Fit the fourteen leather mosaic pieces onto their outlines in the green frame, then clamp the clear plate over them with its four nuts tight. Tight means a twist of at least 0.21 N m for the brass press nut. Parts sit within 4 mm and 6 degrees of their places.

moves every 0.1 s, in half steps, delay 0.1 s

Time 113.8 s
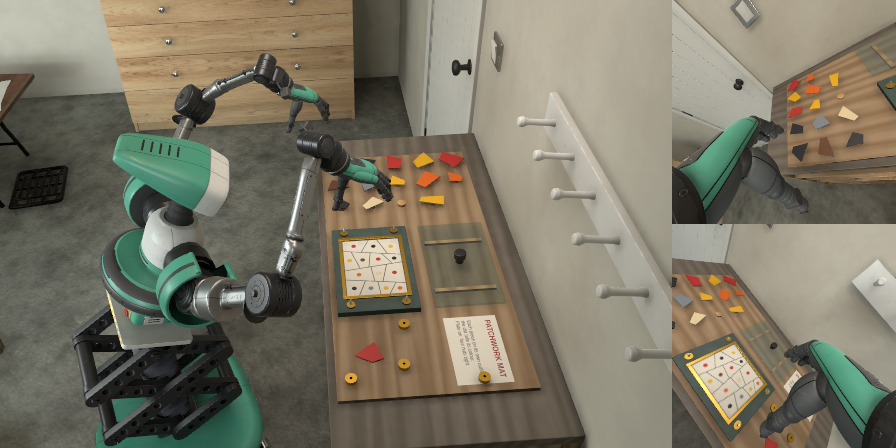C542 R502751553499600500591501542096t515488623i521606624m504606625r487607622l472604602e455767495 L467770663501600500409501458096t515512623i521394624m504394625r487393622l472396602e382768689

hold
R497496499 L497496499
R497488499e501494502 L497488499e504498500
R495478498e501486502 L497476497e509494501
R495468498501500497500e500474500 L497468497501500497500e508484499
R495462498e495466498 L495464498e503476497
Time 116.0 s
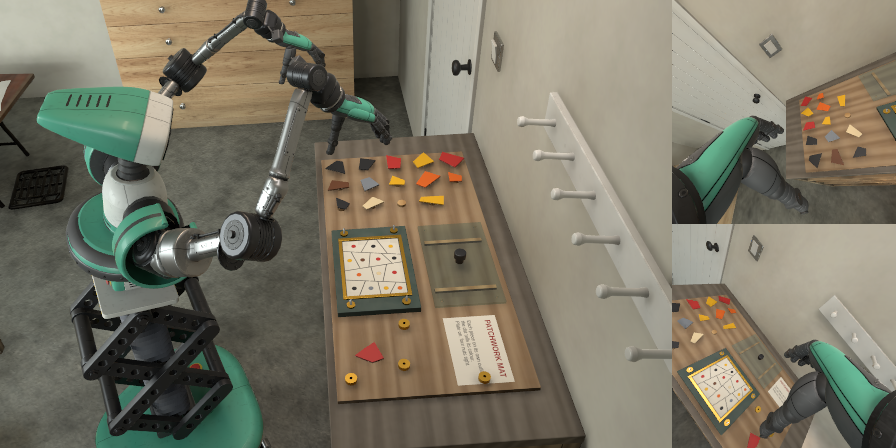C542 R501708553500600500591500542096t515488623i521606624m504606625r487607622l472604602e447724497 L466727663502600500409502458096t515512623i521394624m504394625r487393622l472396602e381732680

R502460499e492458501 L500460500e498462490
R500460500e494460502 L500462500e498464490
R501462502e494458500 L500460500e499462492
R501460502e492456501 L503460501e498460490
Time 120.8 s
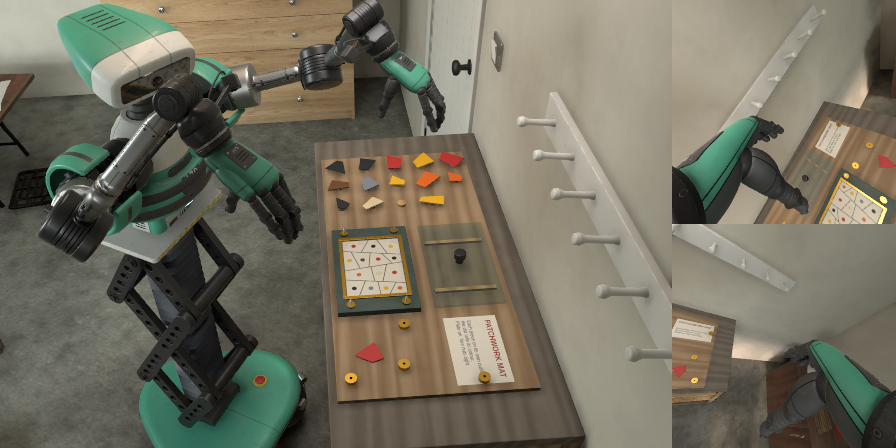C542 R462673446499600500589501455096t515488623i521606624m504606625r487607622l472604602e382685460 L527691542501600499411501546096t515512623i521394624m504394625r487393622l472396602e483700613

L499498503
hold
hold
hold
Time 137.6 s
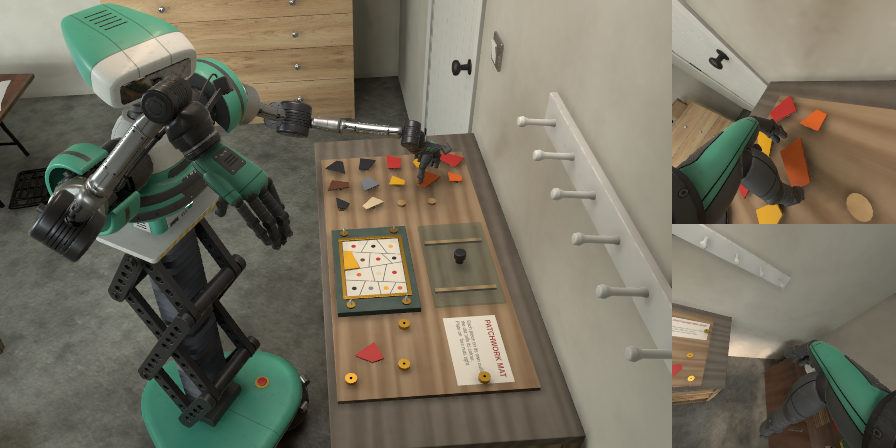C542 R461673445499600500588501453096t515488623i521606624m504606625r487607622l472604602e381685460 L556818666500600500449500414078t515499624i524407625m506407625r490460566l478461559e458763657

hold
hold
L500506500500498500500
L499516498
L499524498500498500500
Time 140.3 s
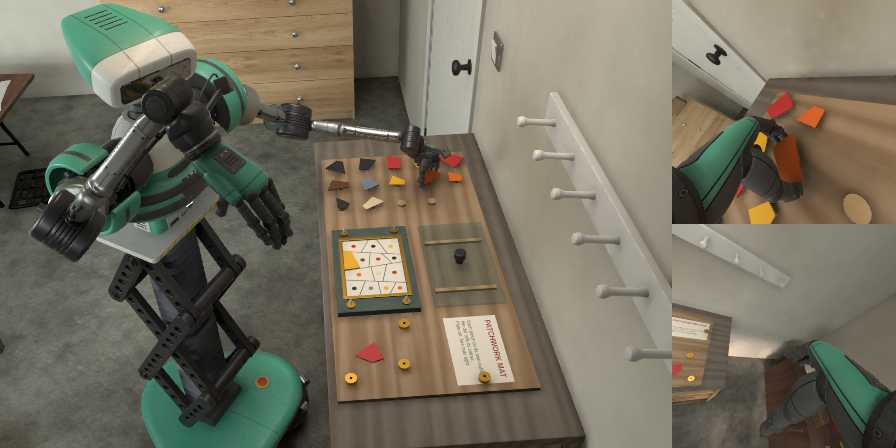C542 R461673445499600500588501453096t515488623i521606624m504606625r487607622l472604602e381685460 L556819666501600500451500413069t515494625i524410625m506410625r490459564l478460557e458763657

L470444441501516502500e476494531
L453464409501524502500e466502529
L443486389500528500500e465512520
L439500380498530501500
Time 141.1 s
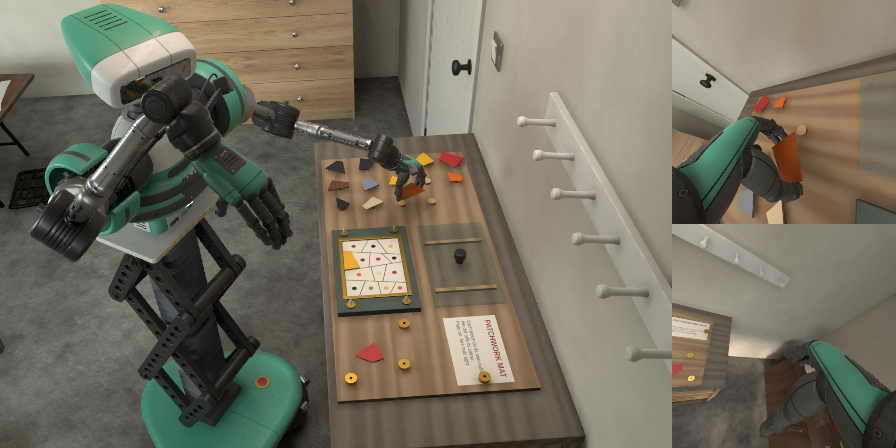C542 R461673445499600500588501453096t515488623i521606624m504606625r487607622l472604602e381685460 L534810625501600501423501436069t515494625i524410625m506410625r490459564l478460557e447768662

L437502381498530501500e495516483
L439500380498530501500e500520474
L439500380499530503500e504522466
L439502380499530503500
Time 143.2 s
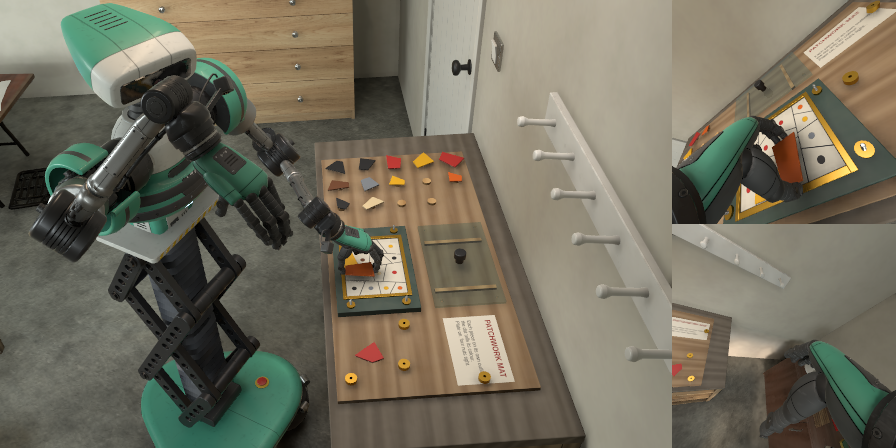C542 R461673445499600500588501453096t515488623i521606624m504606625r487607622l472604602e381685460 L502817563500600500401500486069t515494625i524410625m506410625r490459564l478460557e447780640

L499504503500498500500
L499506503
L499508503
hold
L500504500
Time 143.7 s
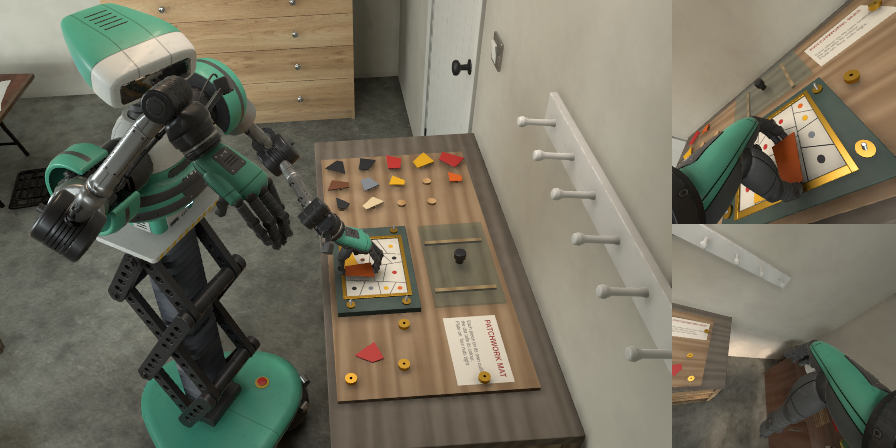C542 R461673445499600500588501453096t515488623i521606624m504606625r487607622l472604602e381685460 L502818564500600500401500485069t515494625i524410625m506410625r490459564l478460557e446781641

hold
L500500500
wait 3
Lt500498500i500501500m500501500
Lt499500500i500501500m500501500
Lt500501500i500499500m500499500
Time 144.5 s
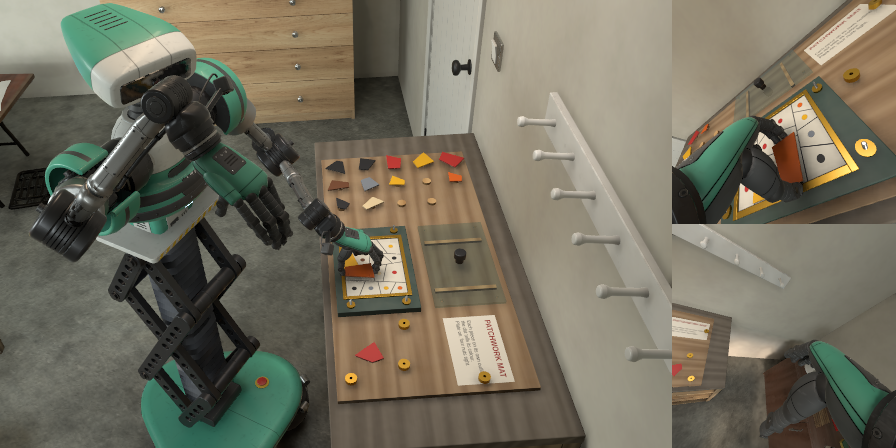C542 R461673445499600500588501453096t515488623i521606624m504606625r487607622l472604602e381685460 L502819564500600500401500485070t515495625i524410625m506410625r490459564l478460557e446781640

Lt500502500i500498500m500498500
Li500497500m500497500
Li500498500m500498500
Lt500502500m500499500r500500501l500500501
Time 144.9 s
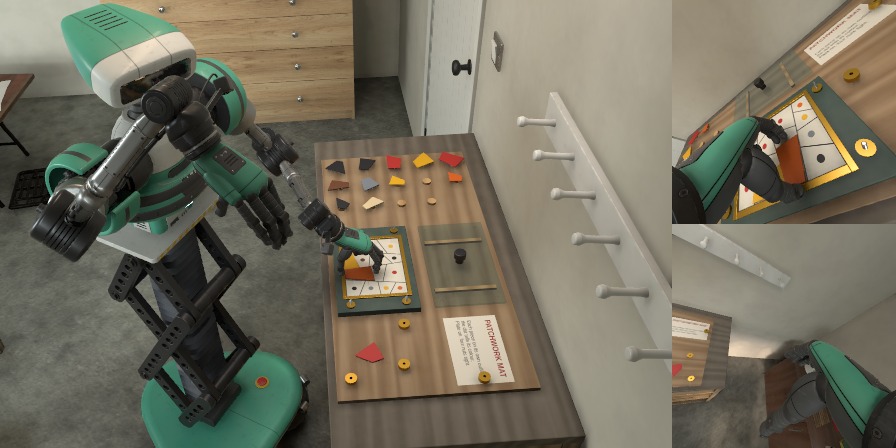C542 R461673445499600500588501453096t515488623i521606624m504606625r487607622l472604602e381685460 L502819564500600500401500485075t515497625i524407625m506407625r490459565l478460558e446781640

Lm500501500
Lt500502500i500501500r500500502l500500501
hold
Ll501500501
hold
Lr500501500l500501501
L500496500t500496500i500506500m500506500
L500488500t500490500i500512500m500511500
L499474503501498502500t500489500i500513500m500512500
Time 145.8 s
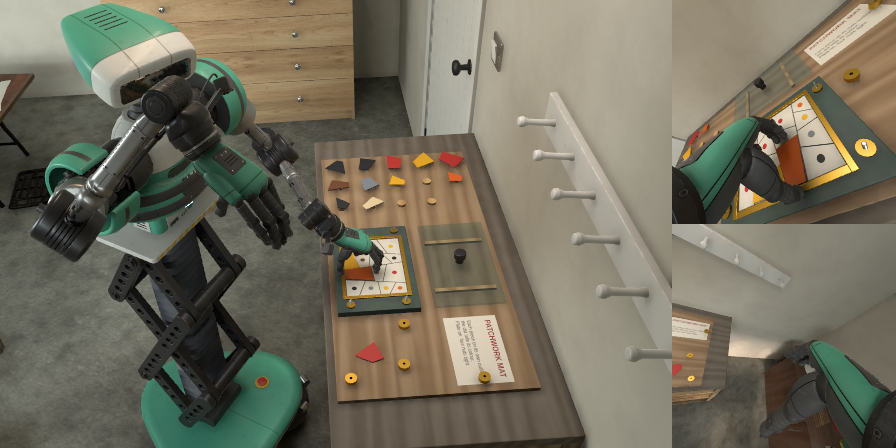C542 R461673445499600500588501453096t515488623i521606624m504606625r487607622l472604602e381685460 L502818564500600500401500485070t515496625i524411625m506411625r490460566l478461560e446781640

L499458507t500490500i500512500m500512500l501500500
L496456532500490500500t500491500i500505500m500505500
L489468574500476500500t500498500i500504500m500505500
L483484608500466500500t500497500e472484569
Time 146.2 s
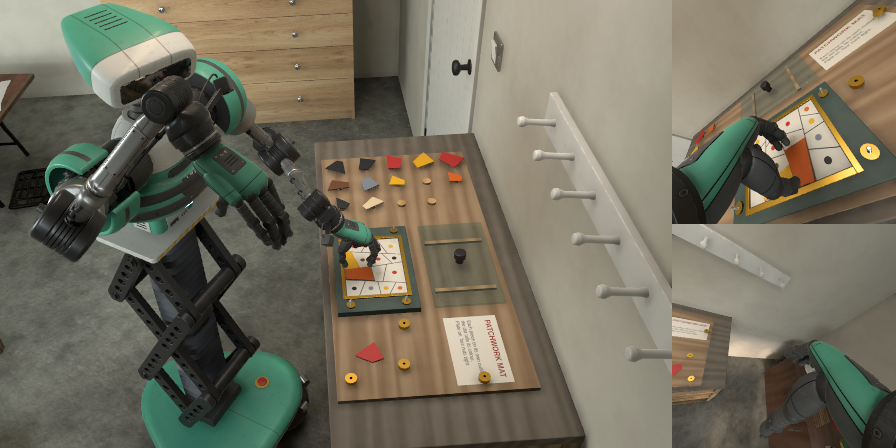C542 R461673445499600500588501453096t515488623i521606624m504606625r487607622l472604602e381685460 L501811568500600500402500480045t515484625i524424625m506424625r490460566l479461560e446779644

L482494626500462500500t500500499i500501500m500501500e464476581
L484498631502458499500t500498500i500501500m500501500r500500499l500500499e457472582
L486500633502458499500t500498500r500499500l500499500
L488500632503458501500l500500499
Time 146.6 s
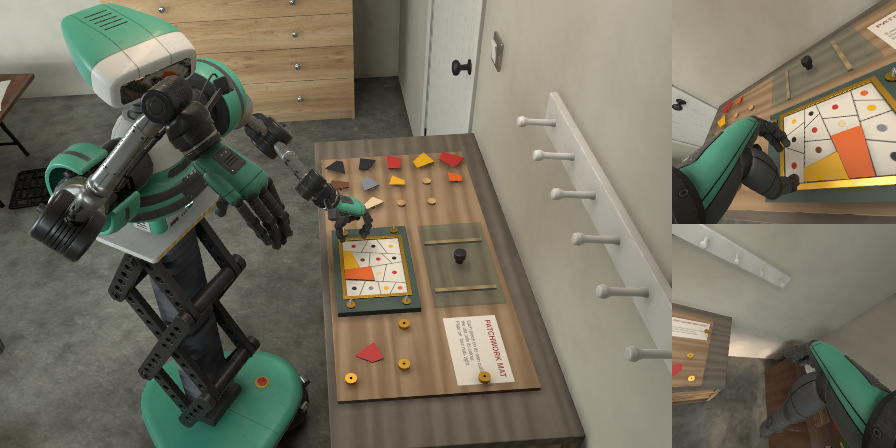C542 R460673446499600500588501453096t515488623i521606624m504606625r487607622l472604602e381685460 L498809594500600500411500454042t515483624i524426625m506426625r490460566l479461559e437774661

L488500632503458501500t500498500l500500501
L482498632503458501500
L475498631502460499500
L470508620502464499500r500501500
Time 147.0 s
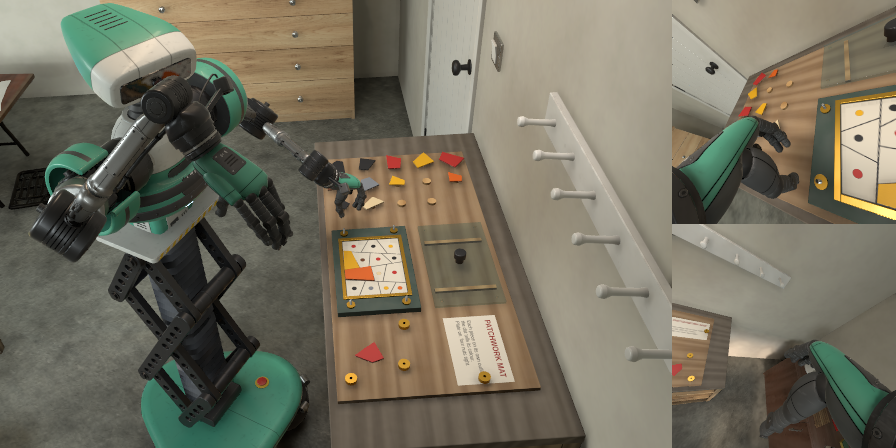C542 R461673445499600500588501453096t515488623i521606624m504606625r487607622l472604602e381685460 L495809621500600500428500430039t515481625i524426625m506426625r490459566l479461560e424766674

L472524597502470499500e432478525
L479534566503478501500e453488512
L489538532e477498503
L499532509e493504499
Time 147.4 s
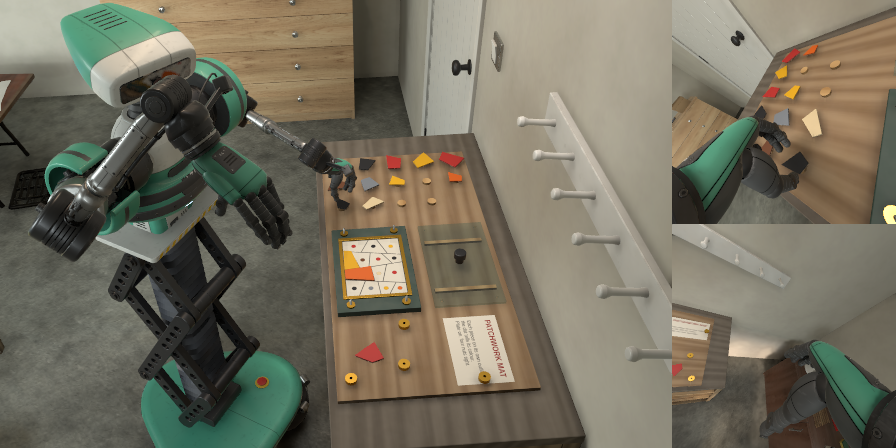C542 R460673445499600500588501453096t515488623i521606624m504606625r487607622l472604602e381685460 L490814638500600500442500418039t515480625i524426625m506426625r490460566l479461560e414764677

L501524502e499504498
L500512500e499502498
hold
hold
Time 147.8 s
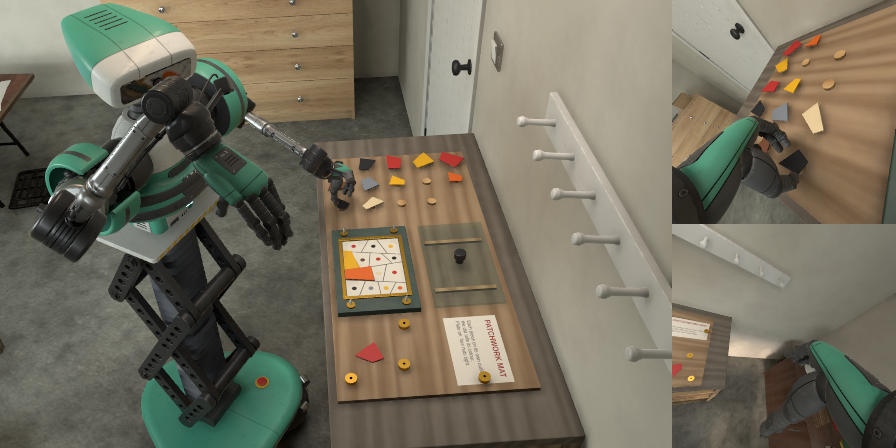C542 R461673445499600500588501453096t515488623i521606624m504606625r487607622l472604602e381685460 L491819639499600501443500418039t515480625i524426625m506426625r490460566l479461560e414764677

L500500500
hold
hold
L502508499500498500500
L503516497499496498500
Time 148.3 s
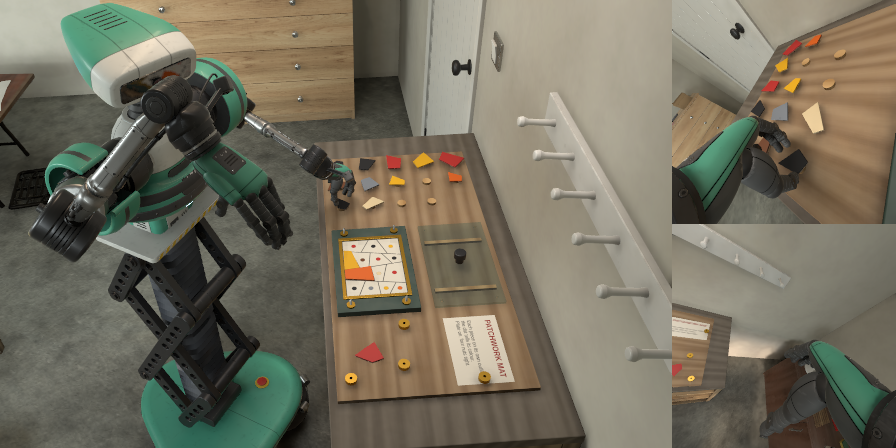C542 R461673445499600500588501453096t515488623i521606624m504606625r487607622l472604602e381685460 L491819639499600501443500418039t515480625i524426625m506426625r490460566l479461560e414764677

L503522497497496499500
L502522499
L500520500500498500500
L500514500
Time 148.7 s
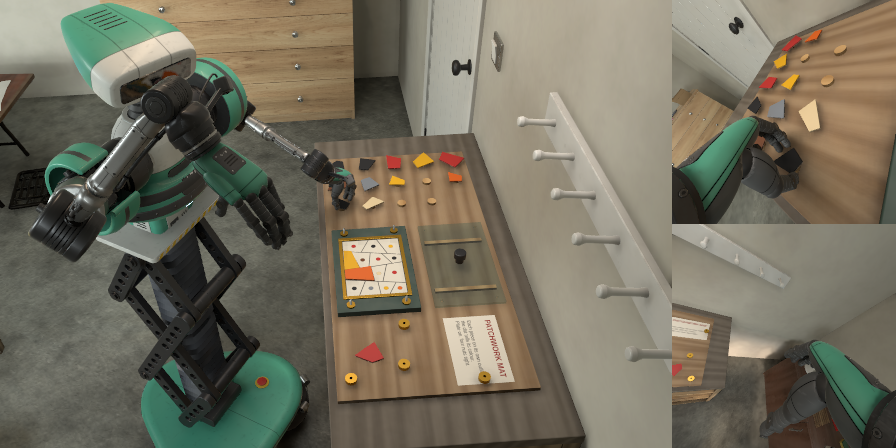C542 R461673445499600500588501453096t515488623i521606624m504606625r487607622l472604602e381685460 L491824638500600500445500417039t515480625i524426625m506426625r490460566l479461560e414766675

hold
hold
hold
Lt500495500i500505500m500505500
hold
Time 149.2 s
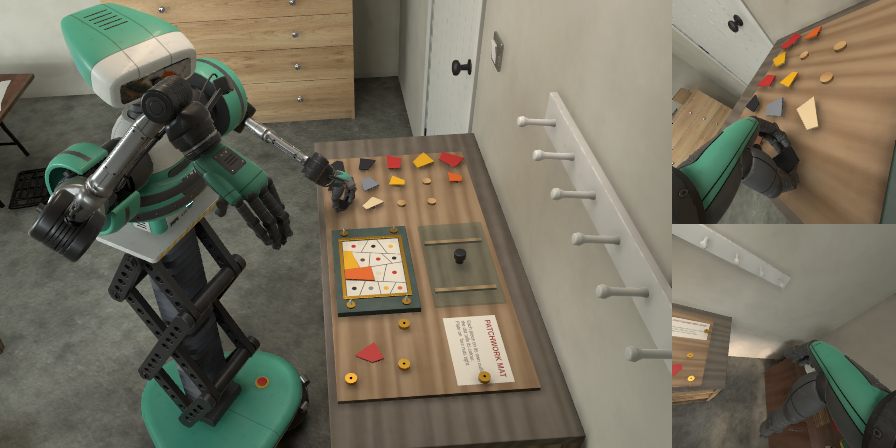C542 R460673445499600500588501453096t515488623i521606624m504606625r487607622l472604602e381685460 L491825638500600500445500416037t515479625i524428625m506428625r490460566l479461560e414767675

Lt500495500i500505500m500505500
Lt500500499i500505500
Lt500497500i500501500m500501500l500500499
Lt500497499r500499498l500500498
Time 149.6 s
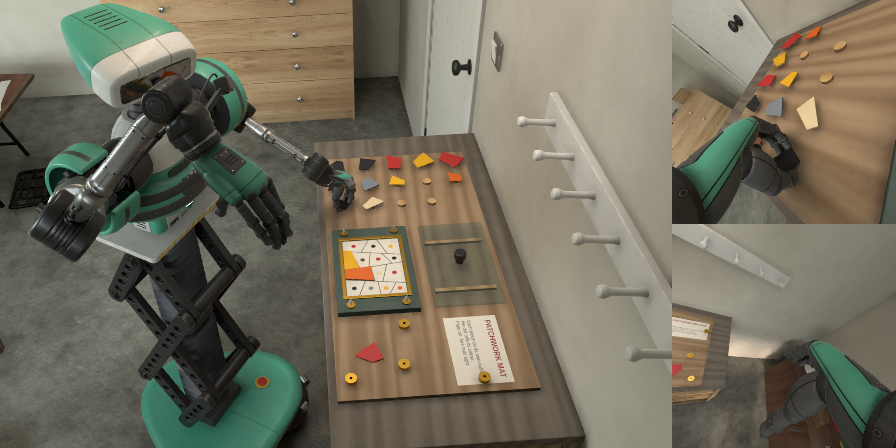C542 R461673445499600500588501453096t515488623i521606624m504606625r487607622l472604602e381685460 L491824638500600500445500416031t515478624i524432626m506431626r490460566l479461560e414767675

Li499499500
hold
hold
L500492500
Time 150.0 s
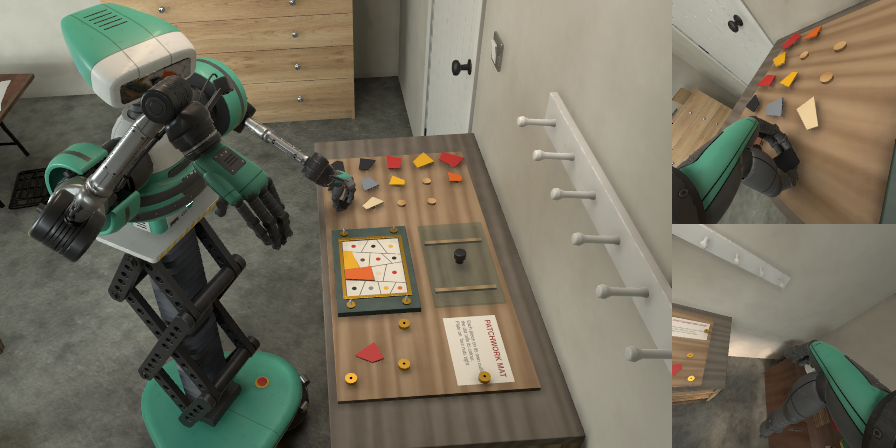C542 R460673445499600500588501453096t515488623i521606624m504606625r487607622l472604602e381685460 L491824638500600500445500416031t515477624i523431626m506430626r490459564l479461558e414767675

L500482500
L500468500e504490509
L503454497e510490509
L514442477500494500500e532506494
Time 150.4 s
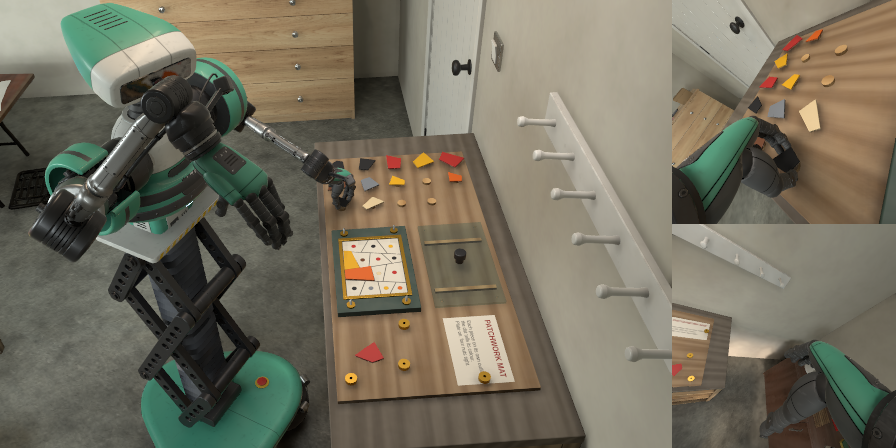C542 R460673445499600500588501453096t515488623i521606624m504606625r487607622l472604602e381685460 L491820638500600500445500416031t515477624i523431626m506430626r490459564l479461558e415765676

L526440457500490500500e557524475
L534460445500486500500e572534460
L537486442500486500500e574534453
L539498435498486501500e608484478
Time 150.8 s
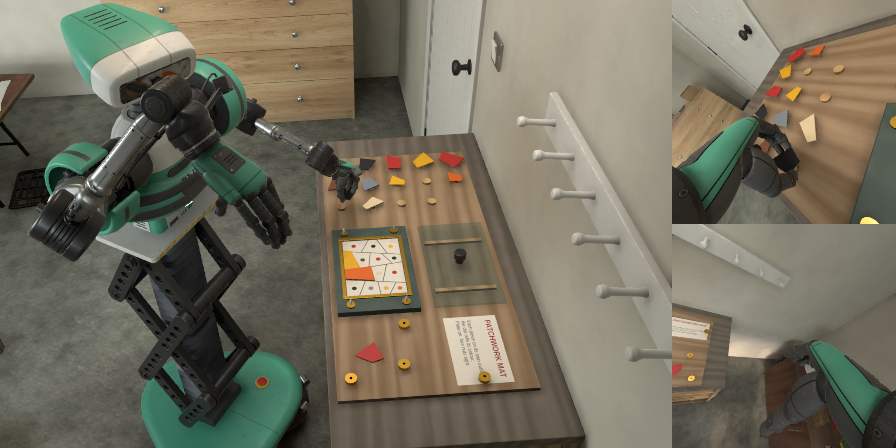C542 R460673445499600500588501453096t515488623i521606624m504606625r487607622l472604602e381685460 L496810629500600500452500413031t515477624i523431626m506430626r490459564l479461558e428771669

L537500436498486501500e639430502
L536498445500484500500e641412497
L537502446500482500500e617430475
L537500442498482501500e599448456
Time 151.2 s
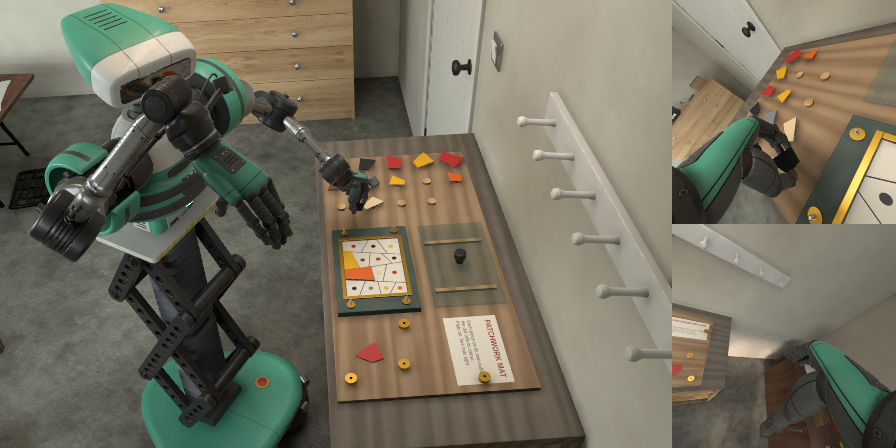C542 R461673445499600500588501453096t515488623i521606624m504606625r487607622l472604602e381685460 L505810615501600500462500407031t515477624i523431626m506430626r490459564l479461558e454758666

L542500433498482501500e588458441
L546500426498482501500e582468426
L552498419498480501500e575474412
L560498407500478500500e565482394
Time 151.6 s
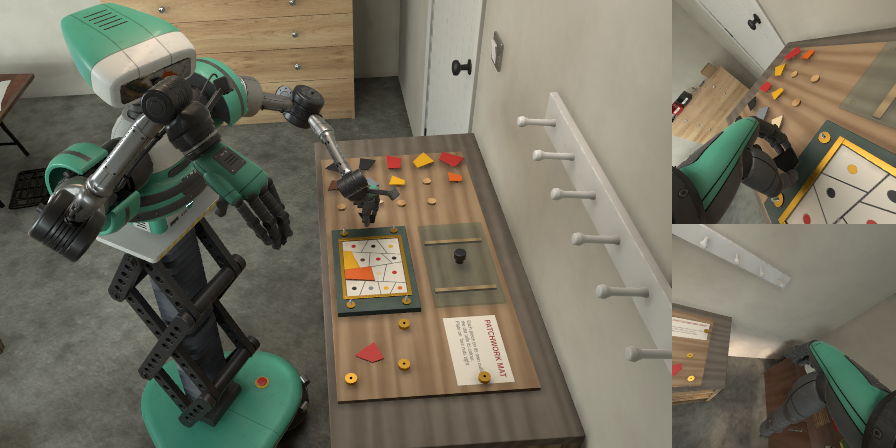C542 R460673445499600500588501453096t515488623i521606624m504606625r487607622l472604602e381685460 L514811600500600500476500403031t515477624i523431626m506430626r490459564l479461558e471751651

L563498399500476500500e557484378
L557506406500478500500e539492381
L546514426499482498500
L526524457499490498500
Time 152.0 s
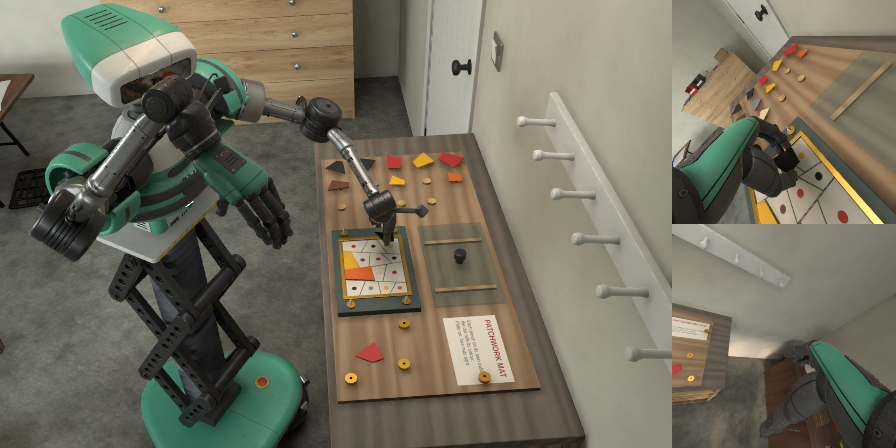C542 R461673445499600500588501453096t515488623i521606624m504606625r487607622l472604602e381685460 L524811583499600500490500401031t515477624i523431626m506430626r490459564l479461558e479749627

L509528484
L500526500
L499516503
L500508500
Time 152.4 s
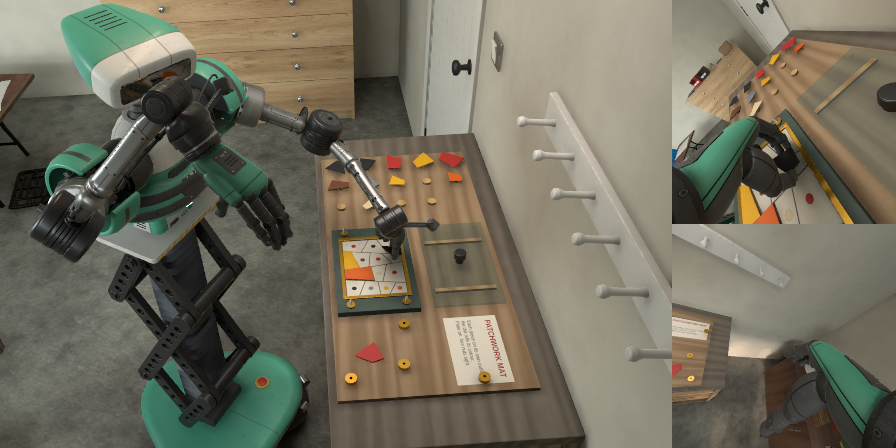C542 R460673445499600500588501453096t515488623i521606624m504606625r487607622l472604602e381685460 L526816579500600500493500400031t515477624i523431626m506430626r490459564l479461558e479751622

hold
L500500500
hold
hold
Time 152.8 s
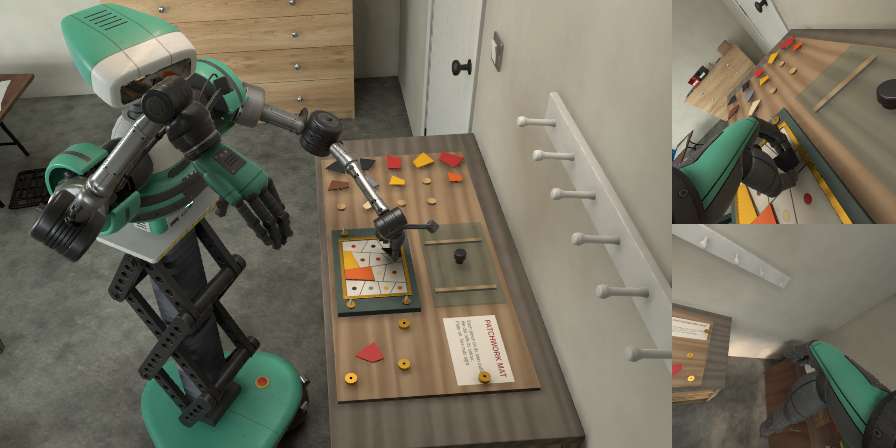C542 R461673445499600500588501453096t515488623i521606624m504606625r487607622l472604602e381685460 L526817579500600500492500400031t515477624i523431626m506430626r490459564l479461558e479751622

hold
L500504500
L502508499
L502508499
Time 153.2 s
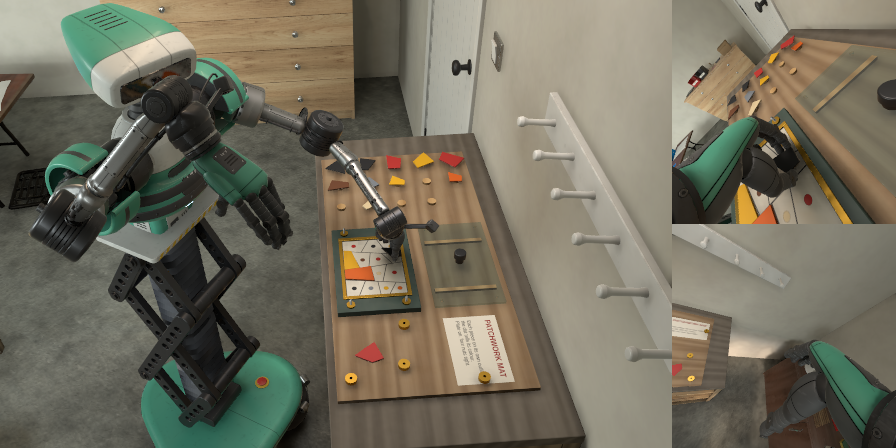C542 R461673445499600500588501453096t515488623i521606624m504606625r487607622l472604602e381685460 L526818579500600500492500400031t515477624i523431626m506430626r490459564l479461558e478752622

L500506500
L500504500
hold
hold
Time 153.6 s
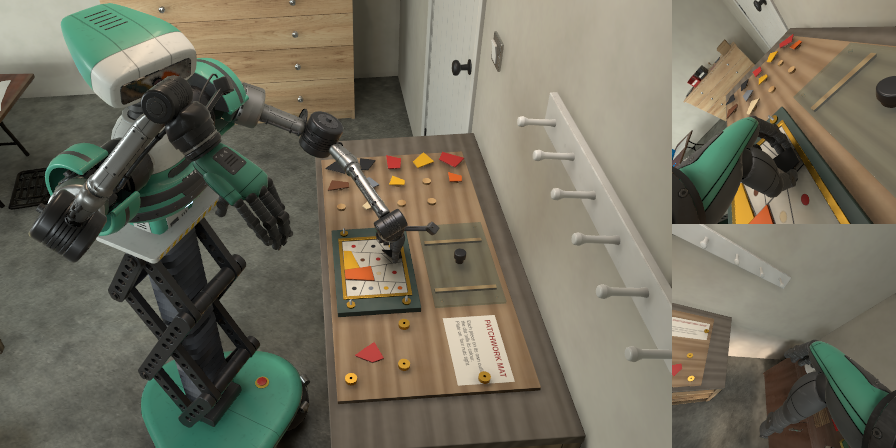C542 R461673445499600500588501453096t515488623i521606624m504606625r487607622l472604602e381685460 L527819579500600500492500400031t515477624i523431626m506430626r490459564l479461558e478752622

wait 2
Lt500499500
Lt500499500m500501500
Lt500501500i500499500m500499500
Lt500502500i500498500m500498500
Li500497500m500498500
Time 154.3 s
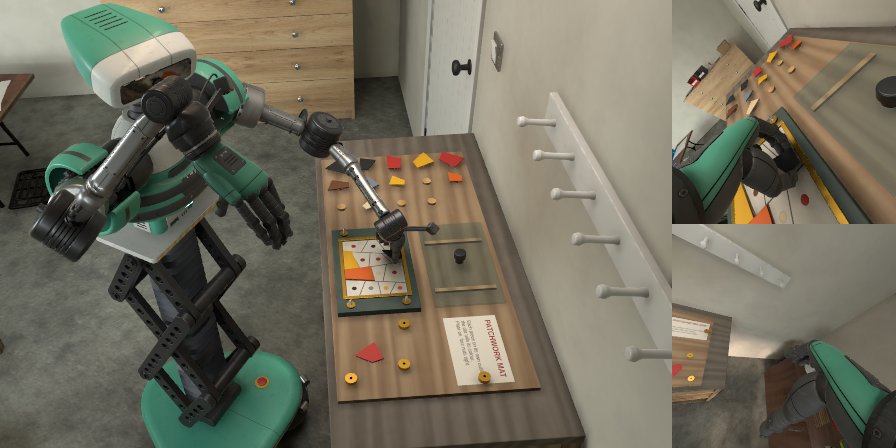C542 R461673445499600500588501453096t515488623i521606624m504606625r487607622l472604602e381685460 L527819579500600500492500400034t515478624i523430626m506429626r490459564l479461558e478752622

Li500497500m500497500
Lm500498500r500500501l500500501
Li500500499
Lm500500499r500500501
hold
Lr500500501
hold
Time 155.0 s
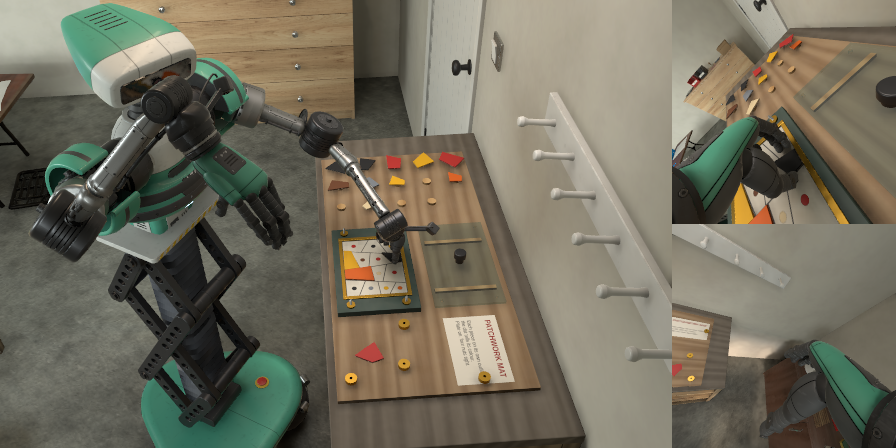C542 R461673445499600500588501453096t515488623i521606624m504606625r487607622l472604602e381685460 L527819579500600500492500400037t515479624i523428625m506427625r490459566l478461559e478752622

hold
Le504492500
Le509480501
Le513472499
Le513470499
Lt500504500i500496500m500497500e512470497
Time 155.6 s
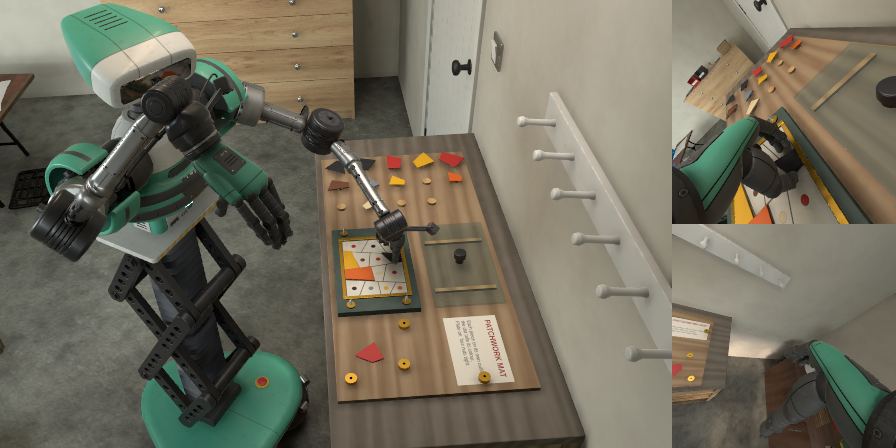C542 R461673445499600500588501453096t515488623i521606624m504606625r487607622l472604602e381685460 L527819579500600500492500400037t515479624i523428625m506427625r490459566l478461559e480747621

L498492501t500509500i500491500m500491500
L499478503t500512500i500488500m500488500e509476507
L499462507498504501500
L499452518498512501500
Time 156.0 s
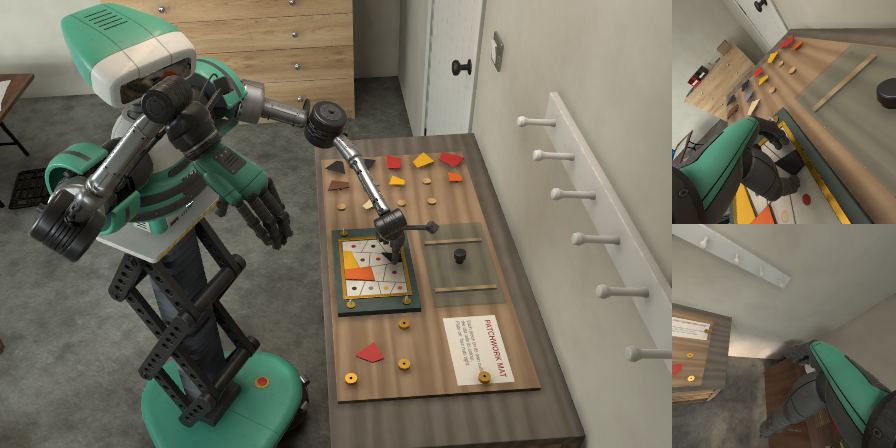C542 R461673445499600500588501453096t515488623i521606624m504606625r487607622l472604602e381685460 L527815579500600500491500400059t515490624i523416625m506416625r490459566l478461559e482742623

L493462542501536502500
L487480570501558502500
L483494587500570500500
L480498590498572501500
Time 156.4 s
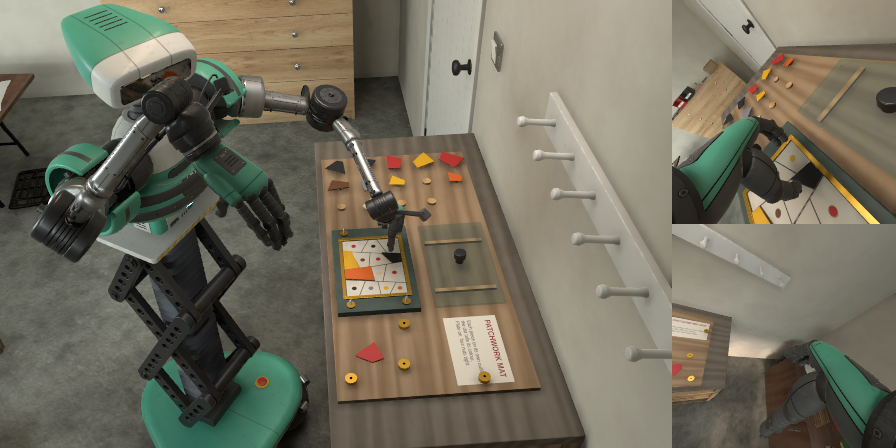C542 R461673445499600500588501453096t515488623i521606624m504606625r487607622l472604602e381685460 L525810589500600500463500407062t515492624i523415625m506415625r490459566l478461559e480737643

L480500590498574501500
L482500589498574501500
L481500587500574500500
L481498587500574500500
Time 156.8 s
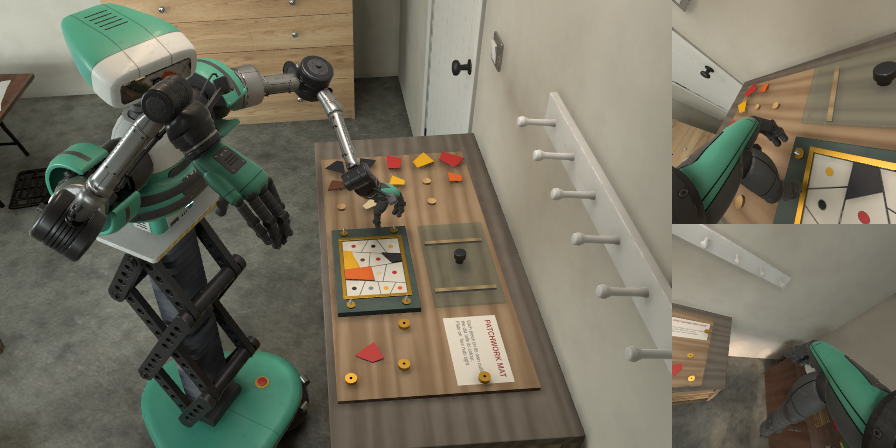C542 R461673445499600500588501453096t515488623i521606624m504606625r487607622l472604602e381685460 L521810610500600499417499444062t515492624i523415625m506415625r490459566l478461559e467729668

L482498589500576500500
L483498591498576501500
L482500589498574501500
L484500588498572501500
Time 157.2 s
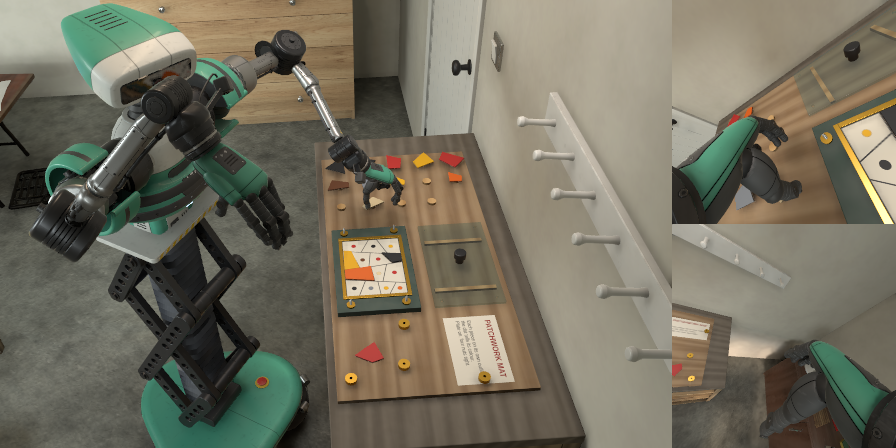C542 R460673445499600500588501453096t515488623i521606624m504606625r487607622l472604602e381685460 L518810626499600500401499488062t515492624i523415625m506415625r490459566l478461559e446719685

L486500579498564501500
L489498569498556501500
L489500558498550501500e487450499
L494498545498538501500
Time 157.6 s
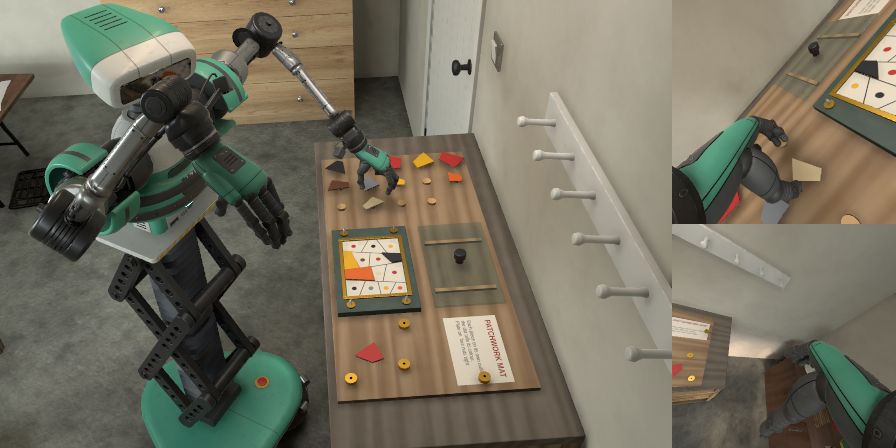C542 R460673445499600500588501453096t515488623i521606624m504606625r487607622l472604602e381685460 L515810641499600500405499532062t515492624i523415625m506415625r490459566l478461559e436710688

L497498531499526498500
L498498522499520498500
L497500520500518500500e505486496
L498498522500518500500e496500501
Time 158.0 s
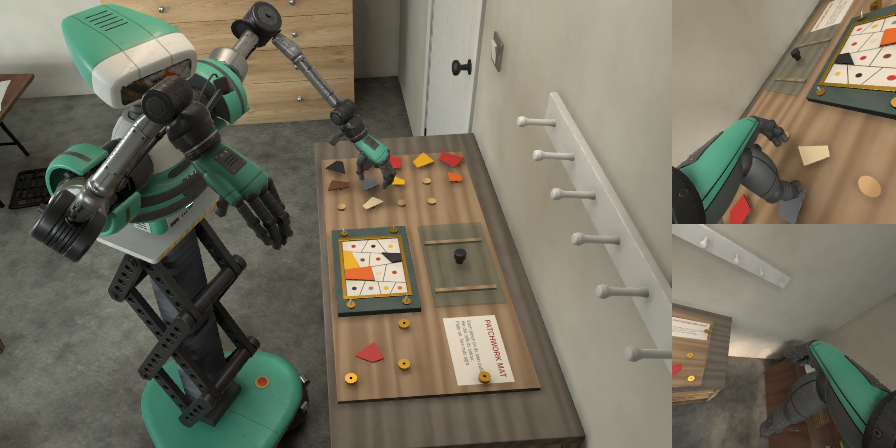C542 R461673445499600500588501453096t515488623i521606624m504606625r487607622l472604602e381685460 L515810648499600500413500549062t515492624i523415625m506414625r490459566l478461559e438704687

L496500523500518500500e480516510
L496500521500518500500
L493500520500520500500
L490500539500534500500
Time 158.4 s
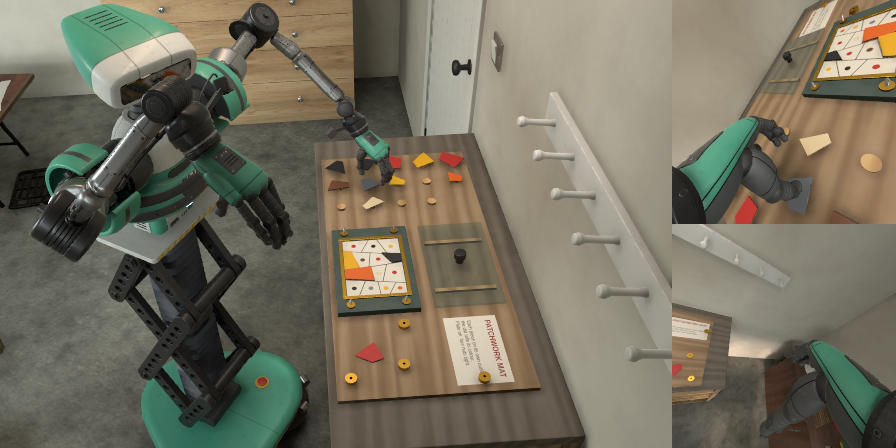C542 R460673445499600500588501453096t515488623i521606624m504606625r487607622l472604602e381685460 L514810653500600500421500561062t515492624i523415625m506414625r490459566l478461559e434708689

L488500561498552501500
L487500576498566501500
L484500584498572501500
L484500588498576501500
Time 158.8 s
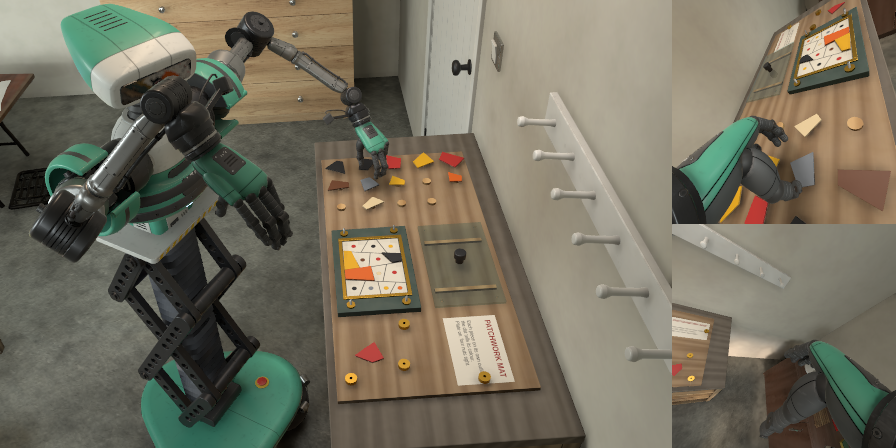C542 R460673445499600500588501453096t515488623i521606624m504606625r487607622l472604602e381685460 L512810666499600500447500585062t515492624i523415625m506414625r490459566l478461559e433716690

L484500588498576501500
L483508582500572500500
L485520575500564500500
L489532554501546502500
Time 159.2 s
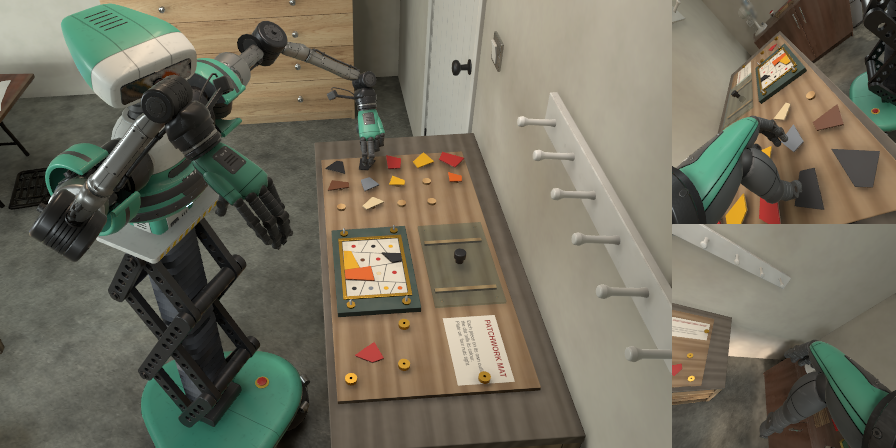C542 R461673445499600500588501453096t515488623i521606624m504606625r487607622l472604602e381685460 L509811683500600499496501600062t515492624i523415625m506414625r490459566l478461559e446722685

L494540528503524501500
L497540508
L498528501
L498514501
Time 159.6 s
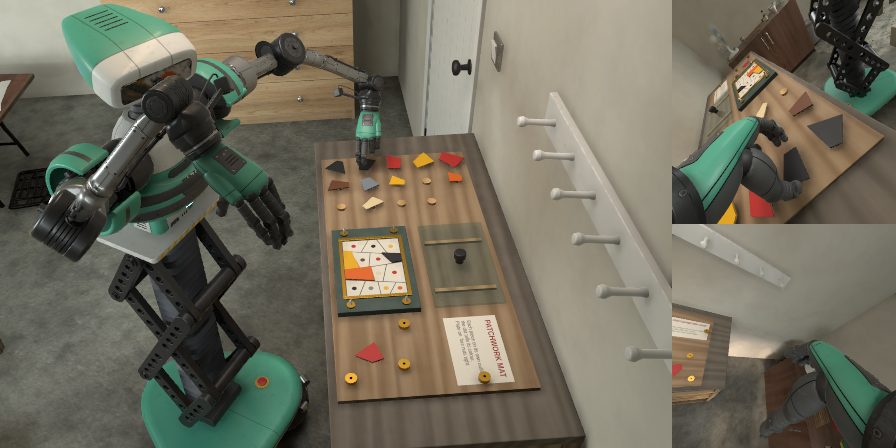C542 R461673445499600500588501453096t515488623i521606624m504606625r487607622l472604602e381685460 L508819688500600500512500599062t515492624i523415625m506414625r490459566l478461559e454726680

L498506501
hold
hold
hold
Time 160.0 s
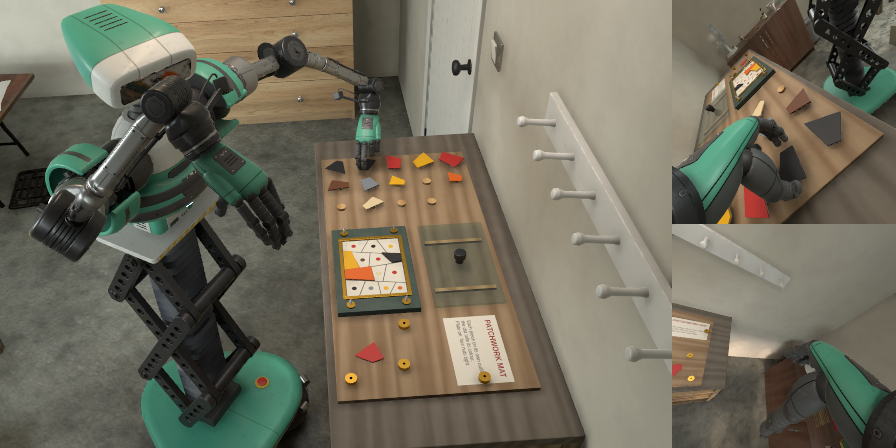C542 R461673445499600500588501453096t515488623i521606624m504606625r487607622l472604602e381685460 L508819688500600500512500599062t515492624i523415625m506414625r490459566l478461559e454726680

hold
L504504499
L506510498500498500500
L507518497
L504520500
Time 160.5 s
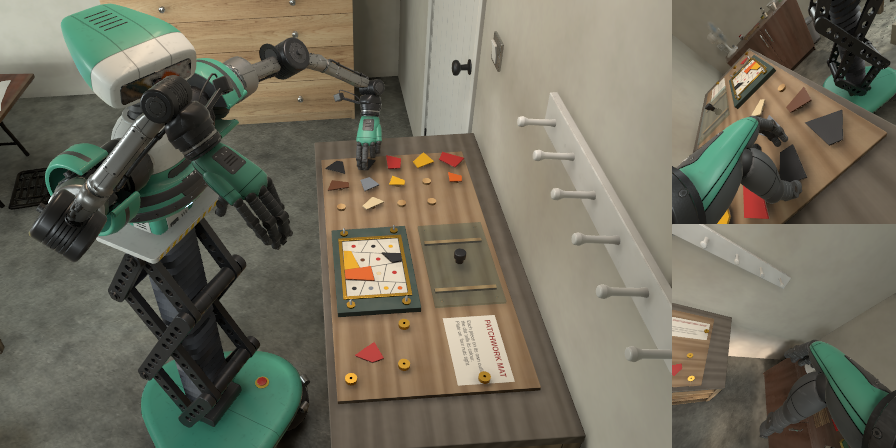C542 R460673445499600500588501453096t515488623i521606624m504606625r487607622l472604602e381685460 L509822688500600500511500599062t515492624i523415625m506414625r490459566l478461559e456728678

L500518500
L498512501
L500506500499500498500
hold
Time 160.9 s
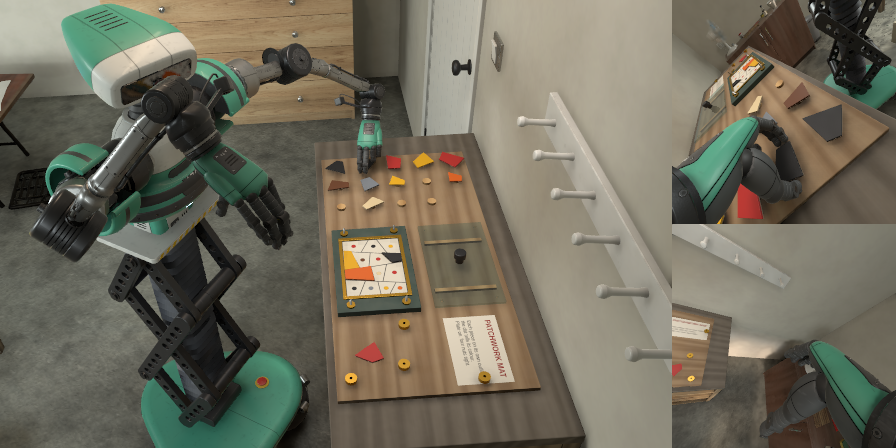C542 R461673445499600500588501453096t515488623i521606624m504606625r487607622l472604602e381685460 L509824688500600500511500599062t515492624i523415625m506414625r490459566l478461559e457731677

hold
hold
Lt500493500i500506500m500505500
hold
Li500506500m500505500
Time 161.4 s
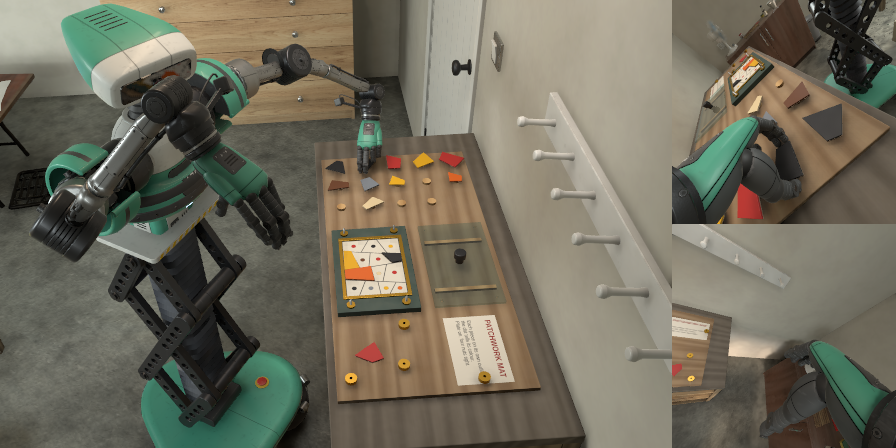C542 R461673445499600500588501453096t515488623i521606624m504606625r487607622l472604602e381685460 L509824688500600500511500599054t515488624i523419625m506418625r490459566l478461559e456731677

Lt501500500i500500501m500500501
Lt500498500i500501500r500500499
Lm500500499r500500498l501500499
Lm500501499
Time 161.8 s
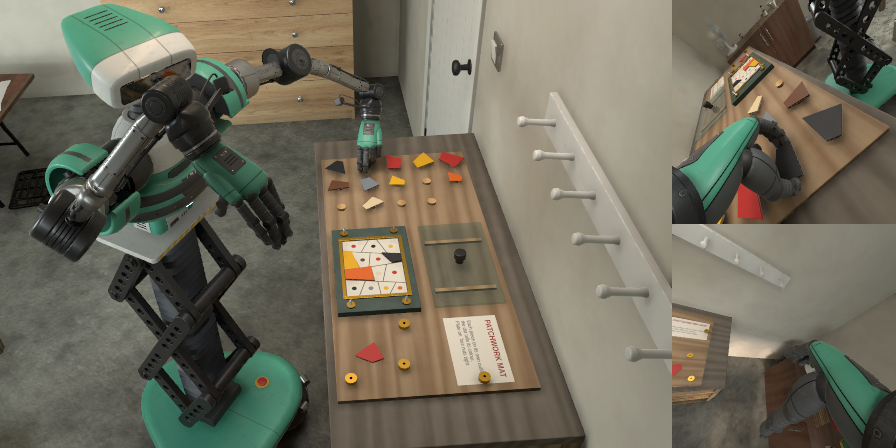C542 R461673445499600500588501453096t515488623i521606624m504606625r487607622l472604602e381685460 L509824688500600500511500599055t515488624i523419625m506418625r490459565l479461559e456731677

Li500501500
Ll500500499
Lr500500499
hold
L500494500
